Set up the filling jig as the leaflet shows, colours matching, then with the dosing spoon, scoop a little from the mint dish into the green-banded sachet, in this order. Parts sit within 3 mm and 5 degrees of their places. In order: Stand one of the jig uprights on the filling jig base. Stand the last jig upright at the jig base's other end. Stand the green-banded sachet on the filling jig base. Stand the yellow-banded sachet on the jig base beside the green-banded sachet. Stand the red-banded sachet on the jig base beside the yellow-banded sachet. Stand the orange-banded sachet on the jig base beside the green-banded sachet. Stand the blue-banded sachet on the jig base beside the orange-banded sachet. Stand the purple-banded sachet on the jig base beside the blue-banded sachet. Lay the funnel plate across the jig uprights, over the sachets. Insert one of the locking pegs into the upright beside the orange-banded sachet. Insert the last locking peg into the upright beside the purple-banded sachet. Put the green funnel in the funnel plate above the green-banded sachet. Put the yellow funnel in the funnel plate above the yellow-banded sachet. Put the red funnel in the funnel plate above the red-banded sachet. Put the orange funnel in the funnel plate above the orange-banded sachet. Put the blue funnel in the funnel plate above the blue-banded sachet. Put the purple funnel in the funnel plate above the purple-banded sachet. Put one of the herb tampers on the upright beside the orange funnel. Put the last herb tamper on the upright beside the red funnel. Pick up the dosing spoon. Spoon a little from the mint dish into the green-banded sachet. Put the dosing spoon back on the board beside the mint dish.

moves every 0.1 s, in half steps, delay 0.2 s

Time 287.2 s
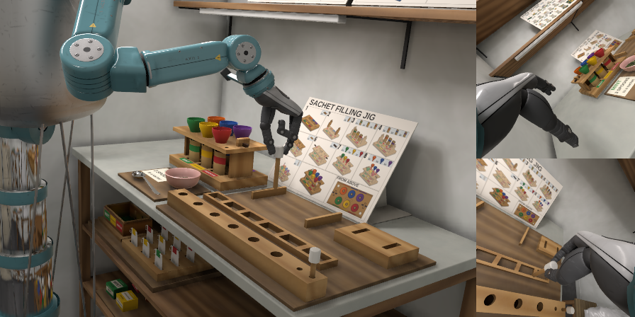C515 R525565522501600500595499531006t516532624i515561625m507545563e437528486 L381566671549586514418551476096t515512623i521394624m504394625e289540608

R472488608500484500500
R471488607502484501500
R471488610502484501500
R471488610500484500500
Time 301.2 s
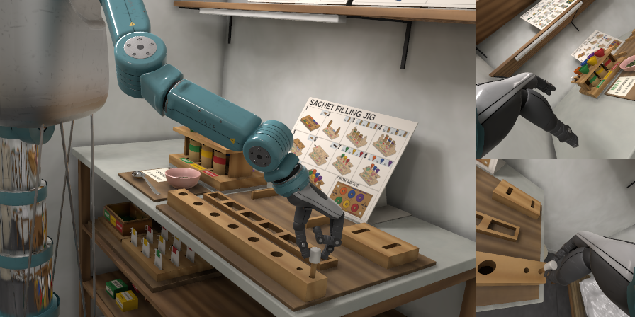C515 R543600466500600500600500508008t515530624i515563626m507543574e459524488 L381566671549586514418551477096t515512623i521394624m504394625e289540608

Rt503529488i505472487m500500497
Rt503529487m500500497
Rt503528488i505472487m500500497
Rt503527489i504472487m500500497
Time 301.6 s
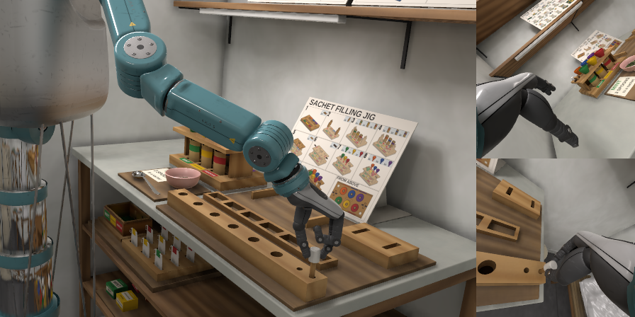C515 R543600466500600500600500508004t516533624i517561625m507544571e459524488 L381566671549586514418551477096t515512623i521394624m504394625e289540608

Rt503525490i504474488m500500497
Rt502523491i504476490m500500497
R500496500t502519493i504480492m500500497
R500480500t501518494i503482493m500500497
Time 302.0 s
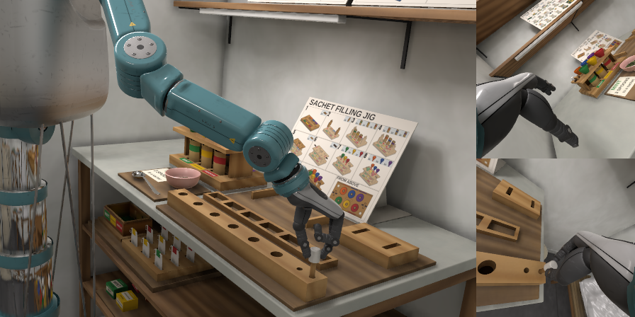C515 R543600466500600500600500508005t515533624i516561625m507544568e459524488 L381566671549586514418551477096t515512623i521394624m504394625e289540608

R500458500t502517495i502483494m500500497
R497428505t502516495
R494410518t502516495i502484494m500501498e457474467
R485414546t502515495e449502486
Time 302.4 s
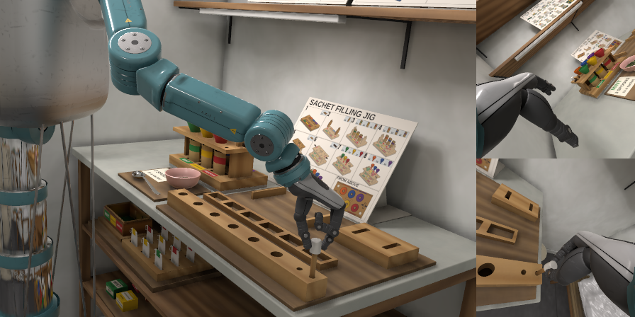C515 R543591467500600500600500508005t515532624i516561625m507544564e454521484 L381566671549586514418551477096t515512623i521394624m504394625e289540608

R478430573e446520501
R471454592t502516494e449524506
R469472603t502518494i503482494e457522511
R467484609t502519493i504481493
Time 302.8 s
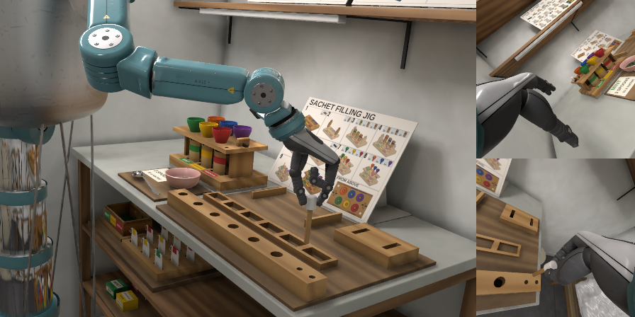C515 R538576480500600499600500507006t516532624i515561625m507545563e443523482 L381567671549586514418551476096t515512623i521394624m504394625e289540608

R468488610t502521493i504479492
R468492610t502520493i503480492
R468492610e486524520
R467492609t502518494i502481493e493524520
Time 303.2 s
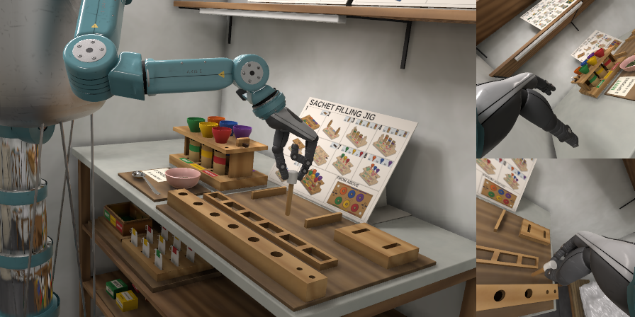C515 R531573504500600499600500507005t516532624i517561625m507545563e437529487 L381567671549586514418551477096t515512623i521394624m504394625e289540608

R467490609i503482493
R467492609t502517494
R467492609i502483494
R467490609
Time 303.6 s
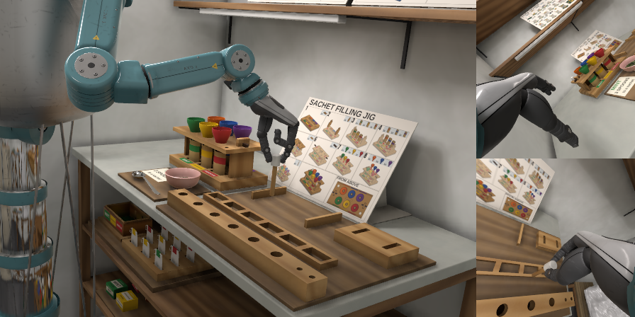C515 R524571527500600500600500507006t516532624i516561625m507545563e436535493 L381566671549586514418551476096t515512623i521394624m504394625e289540608

R468490607e523526536
R468492607e530524541
R468492607t502516495
R467490609i503484494
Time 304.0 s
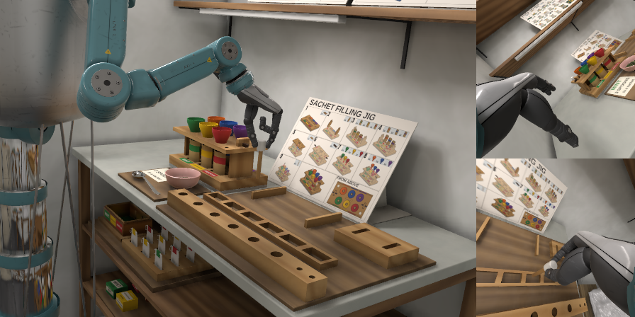C515 R517569550500600500600500508006t516532624i516561625m507545563e440541502 L381566671549586514417551477096t515512623i521394624m504394625e289540608

R467490609t502515495
R467492609i502484494
R467492609502498501500
R467490609t502517494i502483493
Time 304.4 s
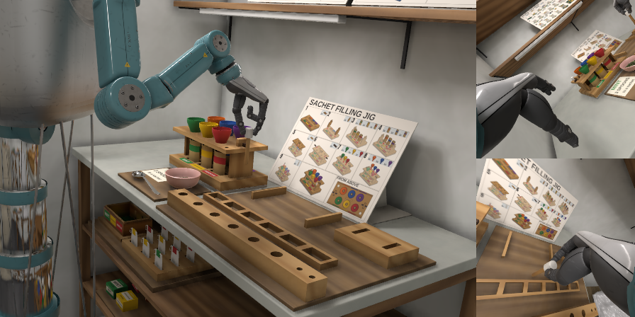C515 R510567573500600500600500508006t516532624i516561625m507545563e446548517 L381567671549586514417551476096t515512623i521394624m504394625e289540608

R468490607
R468490610t502519494i503482493e521510591
R468492607t502521492i504479492e517504590
R472496591t502523491i504478491e507500576
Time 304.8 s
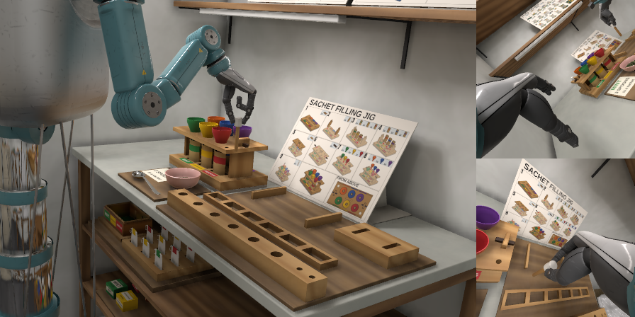C515 R503565597500600500600500508006t516532624i515561625m507545563e451552536 L381567671549586514417551476096t515512623i521394624m504394625e289540608

R477502570
R487508542t502522492
R493512520
R498510506
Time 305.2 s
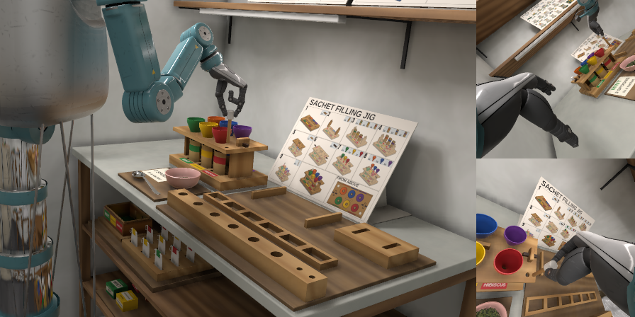C515 R498565612500600500600500508005t516533624i515561625m507545563e452551549 L381567671549586514418551477096t515512623i521394624m504394625e289540608

R499506502
Rt502520493i504479492
hold
hold
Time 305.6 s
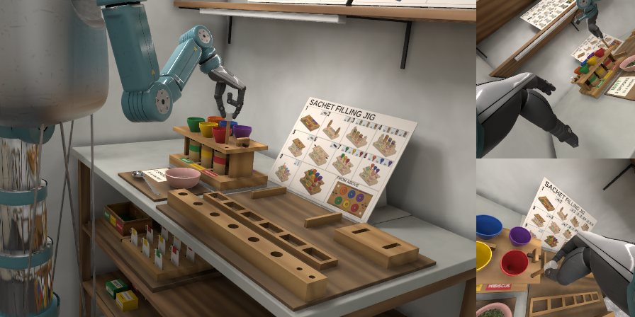C515 R498567613500600500600500508005t516532624i516561625m507545563e451552550 L381566671549586514418551477096t515512623i521394624m504394625e289540608

R501504498500500497500t502519493i502480492
R500510497499500494500i501481493
R498512499t502518494
R500512500
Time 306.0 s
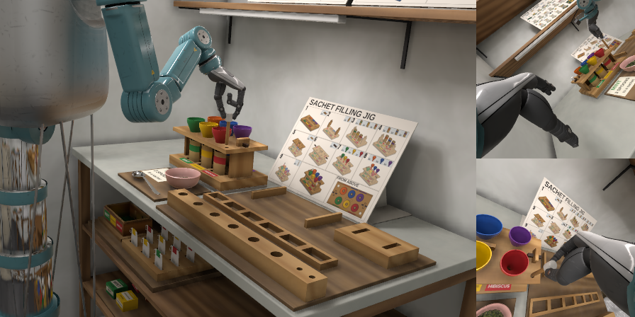C515 R498568613502600500600498508005t516532624i517561625m507545563e451552549 L381566671549586514418551477096t515512623i521394624m504394625e289540608

R502510501i503481493
R500508500
R500506500t502517495i503483494e506500495
R500504500e515498493
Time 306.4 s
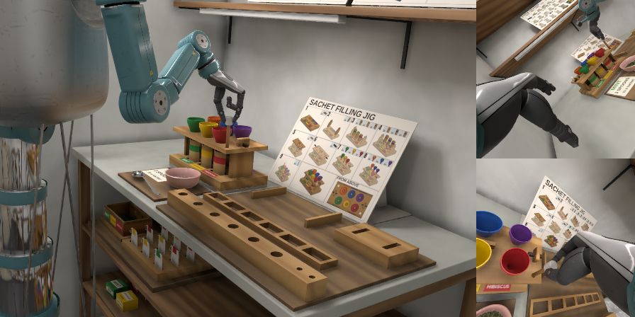C515 R498570613502600500600498508006t516532624i515561625m507545563e450552548 L381566671549586514418551477096t515512623i521394624m504394625e289540608

Rt501516495e511498495
Ri503484494
Rt501515495i502485495
Rt501514495
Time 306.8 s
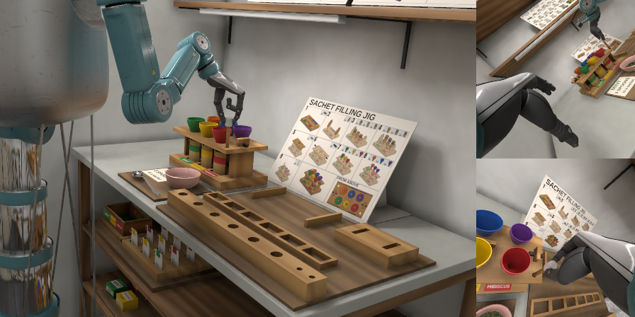C515 R498570613502600500600498508006t516532624i516561625m507545563e452552547 L381566671549586514418551477096t515512623i521394624m504394625e289540608

R500502500
R500516500
R498532499t501516495i503484494
R498544499t501517494i503482493e504500481
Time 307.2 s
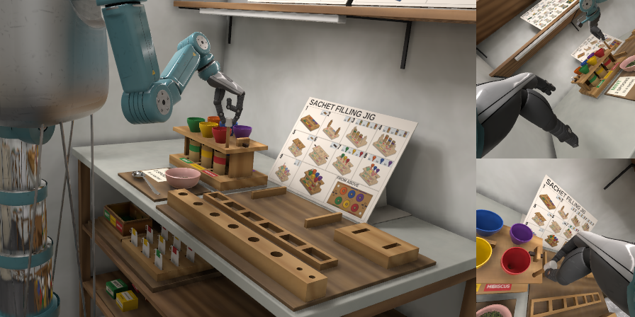C515 R498572613502600500600498508006t516532624i515561625m507545563e451552546 L381566671549586514418551477096t515512623i521394624m504394625e289540608

R500546500502500501500t501518494e515496476
R500544500t501519494i503481493e511498481
R500540500t502520493i504480492e499500487
R498528499
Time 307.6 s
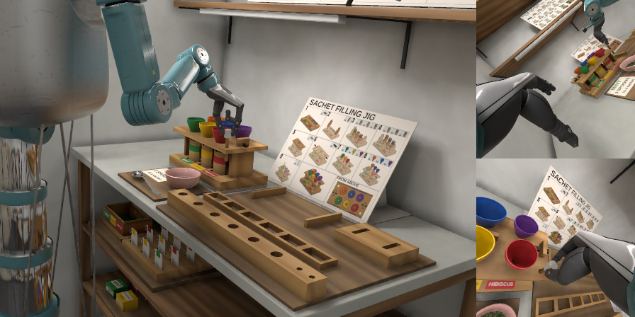C515 R498581613501600500600499508006t516532624i515561625m507545563e453552542 L381566671549586514418551477096t515512623i521394624m504394625e289540608

R498518499i503481493
R500510500t502519493
hold
R499502502
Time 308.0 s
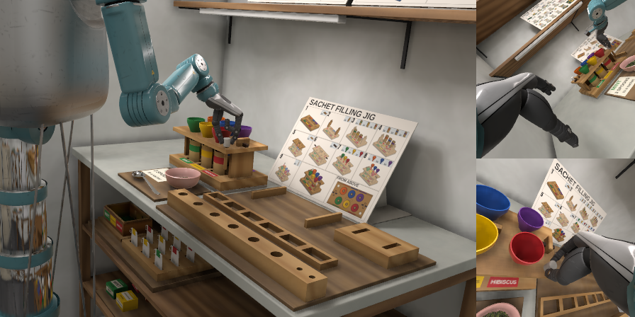C515 R498586613501600500600499508005t516532624i516561625m507545563e452552541 L381566671549586514418551477096t515512623i521394624m504394625e289540608

R499500502
Rt502517494i503482493
hold
Rt501513496i502486495
Rt500505499i500495499
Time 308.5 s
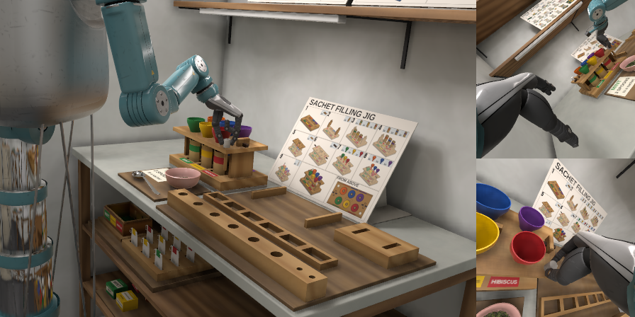C515 R498586613501600500600499508005t516532624i515561625m507545563e452552541 L381566671549586514418551477096t515512623i521394624m504394625e289540608

Rt500499500i500501500
Ri500501500
Rt500499500i500502500
Rt500498500i500502500
Rt500495500i500505500m500500502
hold
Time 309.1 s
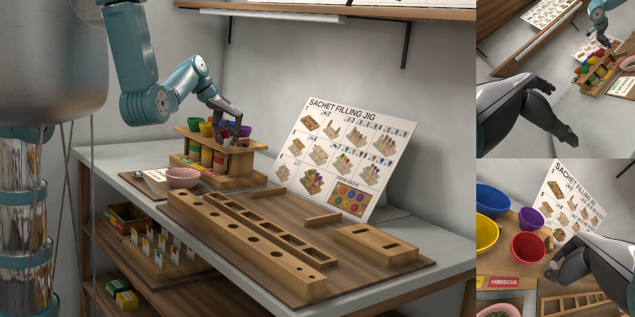C515 R498586613501600500600499508009t515530624i515564626m507545563e452552541 L381566671549586514418551477096t515512623i521394624m504394625e289540608

Rm500499507
Rm499500506
Rm499500506
Rm500500502
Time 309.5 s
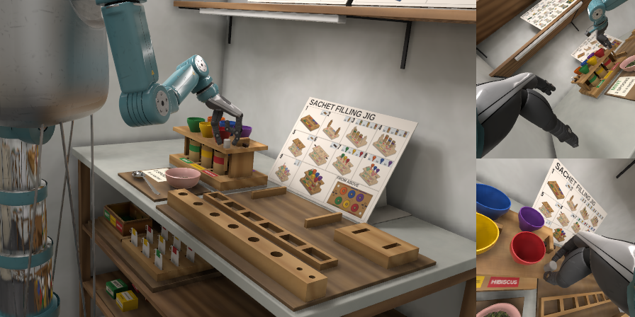C515 R498586613501600500600499508015t515526624i515568626m507544568e452552541 L381566671549586514418551477096t515512623i521394624m504394625e289540608

Rm500500502
Rm500500502
hold
R500496500m500500502
R500480500
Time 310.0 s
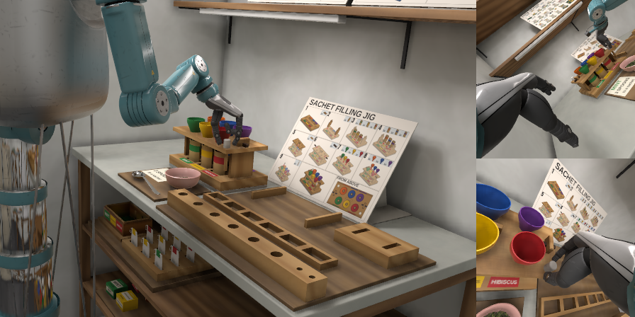C515 R498586613501600500600499508016t515525624i515569626m506544572e452552541 L381566671549586514418551477096t515512623i521394624m504394625e289540608

R500460500
R501450498m500500501
R501452498
R500470500
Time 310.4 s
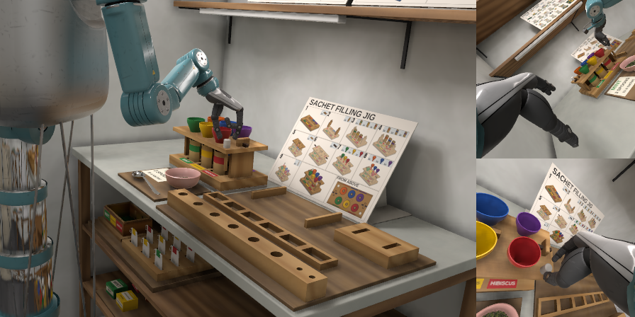C515 R498579613502600501600498508016t515525624i515569626m506544574e453552542 L381566671549586514418551477096t515512623i521394624m504394625e289540608

hold
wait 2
Rt500499501i500501500
Rt499491502i499511502
Rt499478502i499523501
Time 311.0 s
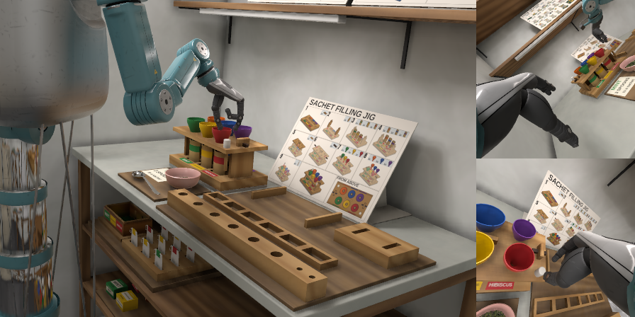C515 R498575613501600500600498508016t515525624i515569626m506544574e453551544 L381566671549586514418551477096t515512623i521394624m504394625e289540608

Rt500469499i500531498
Rt501471497i501525496
Ri501515497
hold
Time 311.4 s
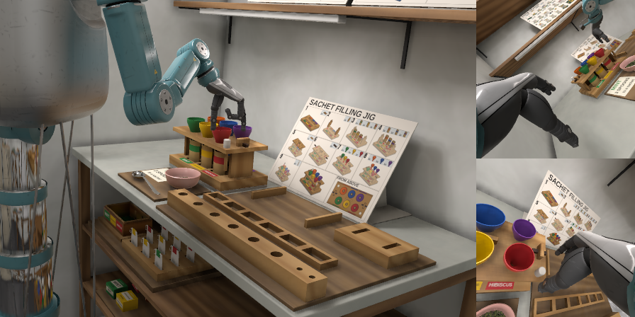C515 R498575613501600500600499508061t515496625i515600625m506544574e453551544 L381566671549586514418551477096t515512623i521394624m504394625e289540608

hold
hold
R491484499500498500500
R481470499500496500500t500507501i500497501
R463476501503492500500t500513502i500492502
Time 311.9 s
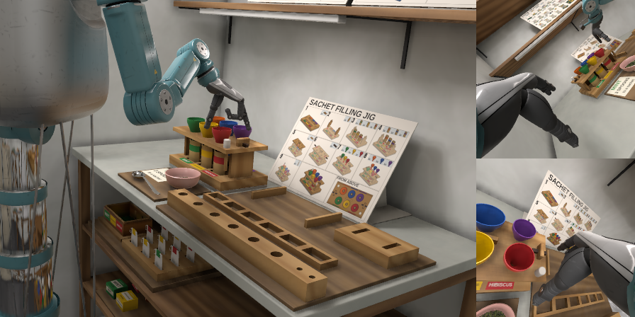C515 R498575613501600500600499508072t515488623i515606624m506544574e453551544 L381566671549586514418551477096t515512623i521394624m504394625e289540608

R448494500504488501500t500515500i500489501e487504481
R444506499504486501500t500512496i500487500
R444514499503486500500t500511490i500489494
R444518499503488500500t501512483i500488486
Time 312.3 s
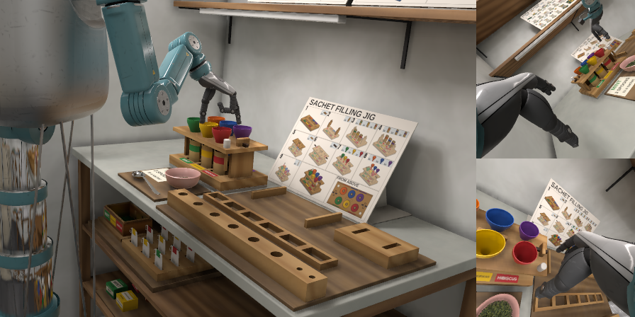C515 R489571613502600503599498515053t515502624i515595625m506544574e451552540 L381567671550586514418551476096t515512623i521394624m504394625e289540608

R444522499504488501500t500509486i500488483e488498469
R447522499504488501500t500511491i501490488e503494465
R450524498503488500500t500510497i501490495e502496470
R448526500504488501500t501511499i501490499e491498471
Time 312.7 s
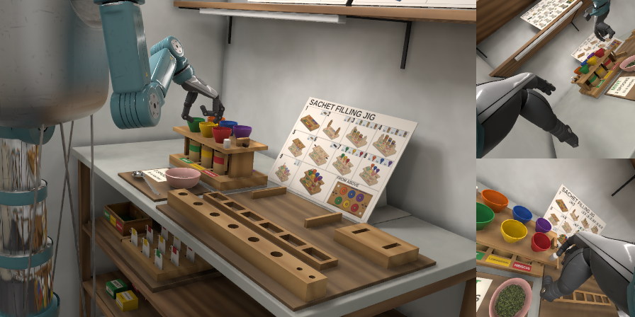C515 R477575613502600505597497524030t516516608i516578610m506544574e448552534 L381566671549586514418551477096t515512623i521394624m504394625e289540608

R447528499504488501500t501509500i501489500
R447528499503488500500i501495500
R450530498503488500500i501496500
R452532498504488501500t500497499i501495499m500500499
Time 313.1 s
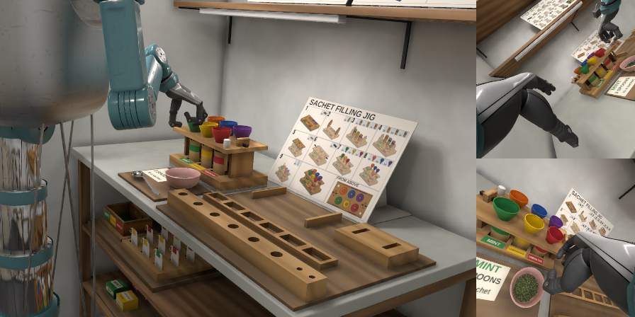C515 R466580613501600508594496533012t517528607i517566608m506544574e445552529 L381566671549586514418551477096t515512623i521394624m504394625e289540608

R454534499504488501500t500496500i500498500m500499500e492498480
R454536499503488500500t500501500m500500501e503496485
R457540499503490500500t501506498i501495498m500500499e502496487
R460542501504490501500t500501500i500501500m500501500e504496491
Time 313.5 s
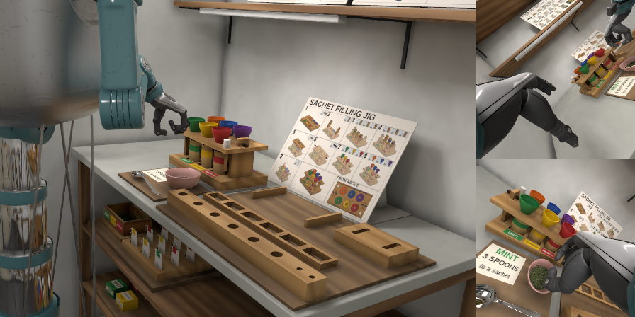C515 R455587613501599511591495541011t517527606i518562607m506543574e443551524 L381567671549586514418551476096t515512623i521394624m504394625e289540608

R463544501503492502500t500501500e505498493
R467546498502492501500m500500501e501500496
R470550498503492500500e493500495
R474552499503494500500e491500499
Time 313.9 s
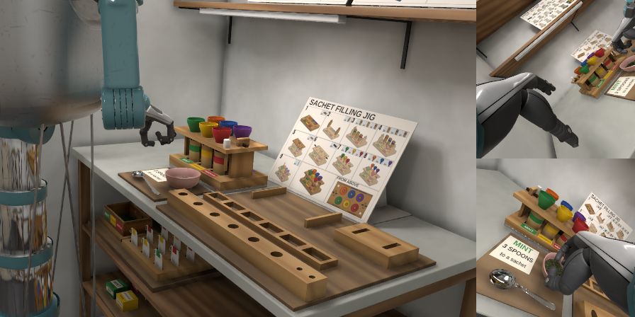C515 R447597613500599513588494547008t517530606i518563607m506544574e443551523 L381566671549586514418551476096t515512623i521394624m504394625e289540608

R478552499502496501500
R486552500500496500500
R490550500
R494536501
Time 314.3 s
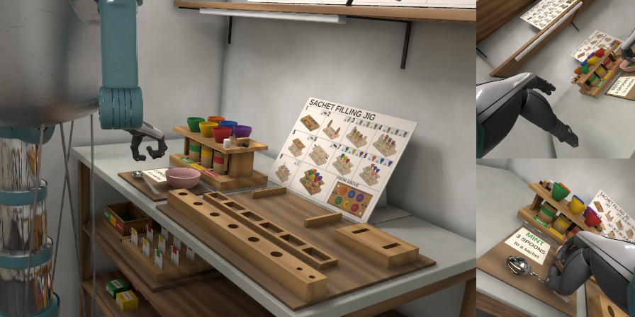C515 R442608612500599514586493550008t517531606i518563607m506544574e441551523 L381566671549586514418551477096t515512623i521394624m504394625e289540608

R497522500
R500512500
R500508500
hold
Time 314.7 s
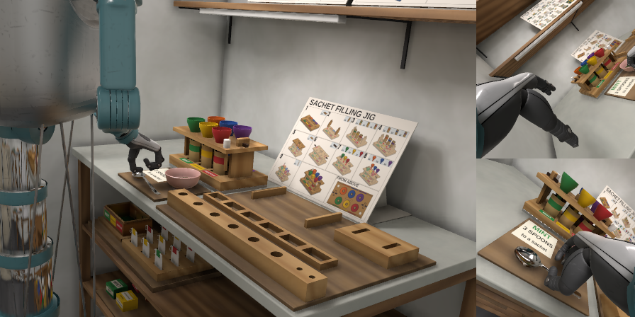C515 R441615612500599514586493551008t517531606i518563607m506544574e440551524 L381566671549586514418551476096t515512623i521394624m504394625e289540608

hold
hold
R502508497502500501500
R503516495
R503520495
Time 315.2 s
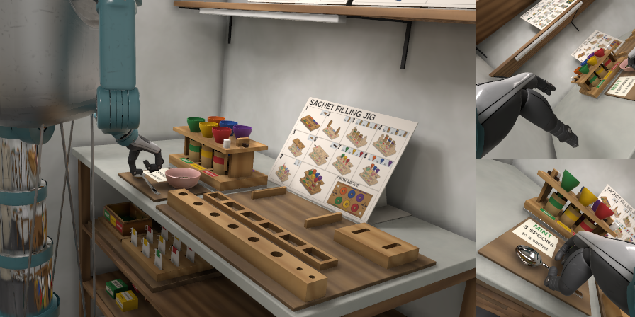C515 R441616613500599514586493551008t517531606i518563607m506544574e440551524 L381566671549586514418551477096t515512623i521394624m504394625e289540608

R501518498
R499514502e511502508
R499512502500498500500e517500510
R502508501
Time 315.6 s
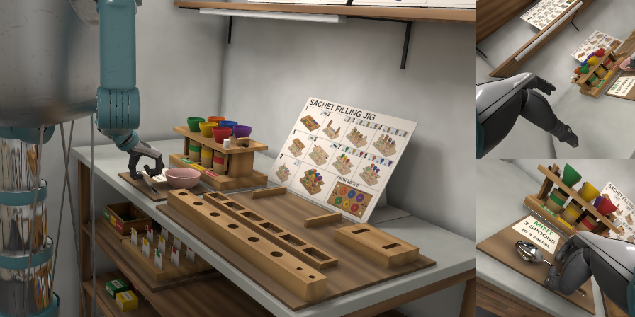C515 R441620612499599515586493551008t517531606i518563607m506544574e441552525 L381566671549586514418551476096t515512623i521394624m504394625e289540608

hold
hold
Rt500503500i500498500
Rt500505500i500496500
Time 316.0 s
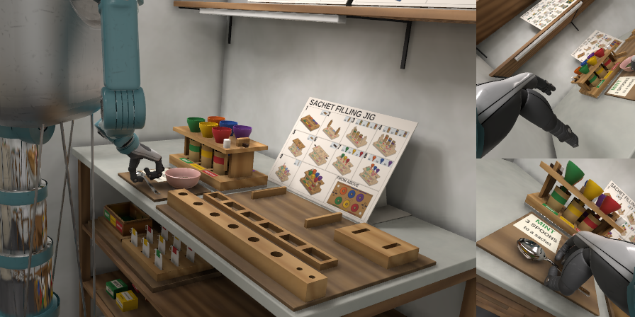C515 R441621612499599515585493552008t517531606i518563607m506544574e442551526 L381566671549586514418551477096t515512623i521394624m504394625e289540608

Ri500496500
Ri500495500
Ri500495500
Rt500501500i500495500
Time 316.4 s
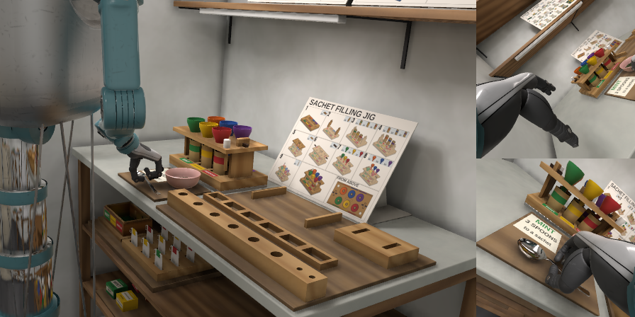C515 R441621612499599515585493552001t517535606i518559608m506544574e442551526 L381566671549586514418551477096t515512623i521394624m504394625e289540608

Rt500502500i500495500
Rt500502500i500495500
Rt500499500i500499500
R500502500t501501498i501498498m500500499
